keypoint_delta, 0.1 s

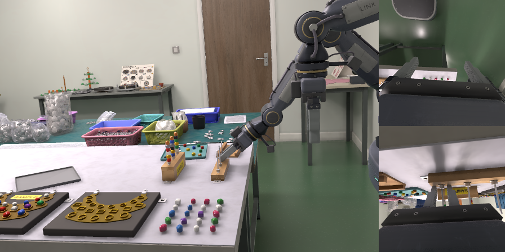R 85 406 1353, -75 64 15, -20 0 -98, 23. L 258 218 873, 0 100 0, -24 0 -97, 110. Base. Camera 1297, -2 21 98, 100 8 0

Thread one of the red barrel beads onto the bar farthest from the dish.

R511491498501501500501501500 L500500500500500500500500500 B500500500
